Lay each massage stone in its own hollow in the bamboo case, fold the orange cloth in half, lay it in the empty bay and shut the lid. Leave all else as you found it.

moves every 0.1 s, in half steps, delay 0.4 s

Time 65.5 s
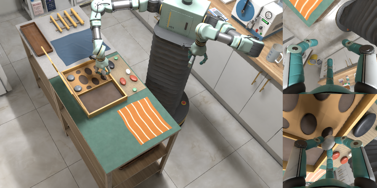C554 R461886574511599507582487556033t500473646i520511645m479512646e450790630 L599800530500600500458500591073t500545646i539478646m461478646e667752519

R504536504
R504532502
R504526502
R504520502
R502514502t500508497i495494497m505494497
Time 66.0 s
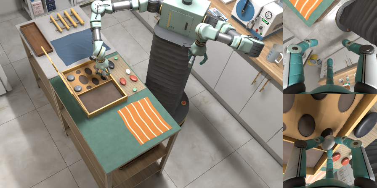C554 R462889574511599508583486554033t500473646i520511645m479512646e451792629 L599800530500600500458500591073t500545646i539478646m461478646e667752519

Rt500503499i498498499m502498499
R502502502t500499500i501500500m499500500
Rt500498500i502501500m498501500
Rt500498500i503502500m497501500
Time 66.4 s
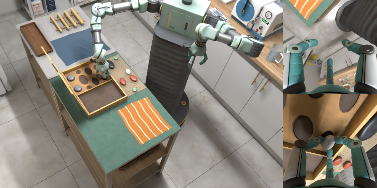C554 R462895574511599508584486553033t500473646i520511645m479512646e451795627 L599800530500600500458500591073t500545646i539478646m461478646e667752519

Rt500498500m498501500
Rt500499500
Rt500501500
R502492502t500501500
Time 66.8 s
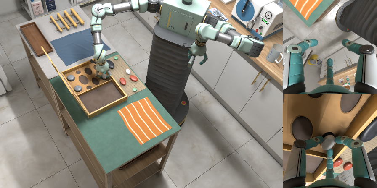C554 R462896574511599508584486553036t500471646i521511645m478512646e451796627 L599800530500600500458500591073t500545646i539478646m461478646e667752519

R504466508
R509438518498500502500
R522430553498500504500i502502501m499501500
R537442587496498506500t500499500i502502501m498502500e487464586
R548466616496498508500i502502501e490476604
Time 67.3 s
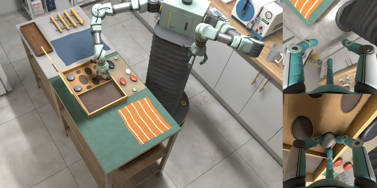C554 R462896574511599508584486553039t500470646i523512645m476513646e451796627 L599800530500600500458500591073t500545646i539478646m461478646e667752519

R553482628494496508500i502501501m498502501e498496618
R555496632494496506500t500499500e506510622
R555502632496496506500i501501500
R553514628496498506500i501501500
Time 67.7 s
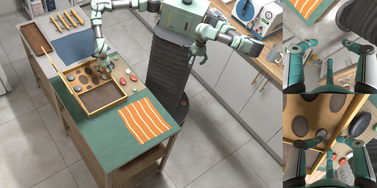C554 R465887581509599507584489553042t500470646i525514646m475514646e449790637 L599800530500600500458500591073t500545646i539478646m461478646e667752519

R552524622496498508500
R544530604496498506500
R535530581
R520520549498498502500
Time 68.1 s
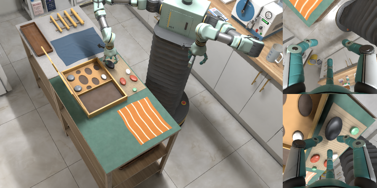C554 R473885603505600503583494555045t500469646i526515646m473516647e450790658 L599800530500600500458500591073t500545646i539478646m461478646e667752519

hold
hold
hold
hold
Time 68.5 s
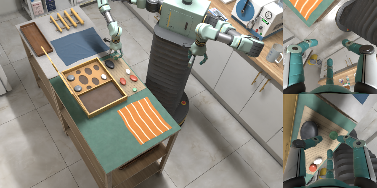C554 R480890621501600501583499556046t500469646i527516646m473516647e453792673 L599800530500600500458500591073t500545646i539478646m461478646e667752519

hold
R500512502
R496526502500500502500e499516486
R496536502e495518480
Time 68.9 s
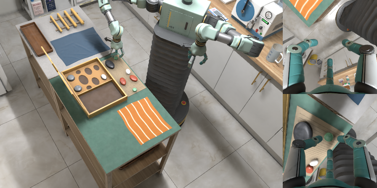C554 R481891624501600500582499557046t500469646i527516646m473516647e454792674 L599800530500600500458500591073t500545646i539478646m461478646e667752519

R498534502
R500528500
R502520500
hold
